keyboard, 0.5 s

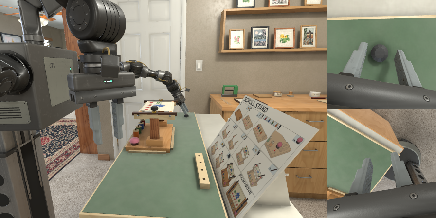R -111 135 334, 0 100 0, -77 0 -63, 31. L 162 338 1268, 47 87 -17, -34 0 -94, 46. Base. Camera 399, 0 24 97, 100 1 0

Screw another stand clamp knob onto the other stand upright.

L> f22
